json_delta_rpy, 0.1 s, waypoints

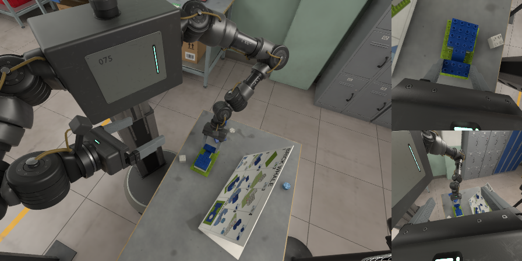R 336 -80 1329, -19 93 -31, 94 26 22, 110. L 279 226 860, 20 -39 -90, -90 -44 -1, 63. Base. Camera 620 -146 1715, -45 36 -82, 60 80 3

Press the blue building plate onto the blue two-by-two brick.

{"right": {"position": {"x": 1.7, "y": 0.0, "z": -0.4}, "rotation": {"roll": 0.0, "pitch": 0.1, "yaw": 0.0}}, "left": {"position": {"x": 0.4, "y": -1.3, "z": -7.9}, "rotation": {"roll": 0.3, "pitch": 0.4, "yaw": 0.0}, "grip": 0.48}, "base": {"forward": 0.1, "left": 0.0, "turn_left": 0.0}}
